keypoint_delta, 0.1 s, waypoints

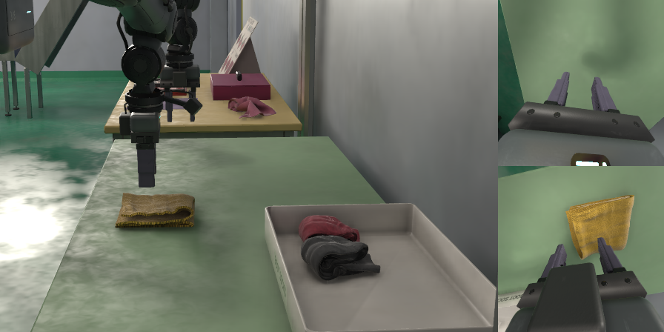R -186 359 1393, -1 100 8, -8 -8 99, 62. L -165 339 1882, 1 100 0, 100 -1 7, 44. Base. Camera 1260, 0 24 97, 100 0 0

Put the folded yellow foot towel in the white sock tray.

R494496516503495483503507483 L499500500500500500500500500 B500500500
